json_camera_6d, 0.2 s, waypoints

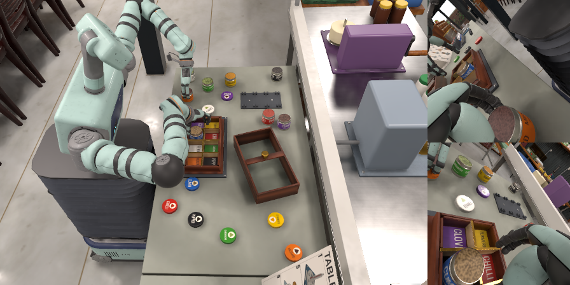R -61 -59 1325, 4 64 77, 76 -52 39, 72, tips 13 -3 104, 20 81 106, 5 82 105. L -121 -223 1537, 5 64 76, -5 -76 65, 45, tips 13 -10 104, 20 -67 105, 5 -68 105. Base. Camera 1873, -5 -64 -77
{"right": {"position": [-0.061, -0.059, 1.325], "rotation": [-0.651, -0.567, 0.504, 0.758, -0.521, 0.393], "gripper": 0.072, "thumb": [0.013, -0.003, 0.104], "index": [0.020, 0.081, 0.106], "middle": [0.005, 0.082, 0.105]}, "left": {"position": [-0.121, -0.223, 1.537], "rotation": [-0.997, 0.072, 0.006, -0.051, -0.761, 0.647], "gripper": 0.045, "thumb": [0.013, -0.010, 0.104], "index": [0.020, -0.067, 0.105], "middle": [0.005, -0.068, 0.105]}, "base": [0.000, 0.000, 0.000]}

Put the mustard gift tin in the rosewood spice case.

{"right": {"position": [-0.033, -0.033, 1.286], "rotation": [-0.576, -0.615, 0.538, 0.816, -0.464, 0.344], "gripper": 0.072, "thumb": [0.013, -0.004, 0.104], "index": [0.020, 0.082, 0.106], "middle": [0.005, 0.083, 0.105]}, "left": {"position": [-0.121, -0.222, 1.537], "rotation": [-0.997, 0.072, 0.006, -0.051, -0.762, 0.645], "gripper": 0.030, "thumb": [0.016, -0.047, 0.093], "index": [0.018, -0.048, 0.101], "middle": [0.005, -0.050, 0.100]}, "base": [0.000, 0.001, 0.001]}
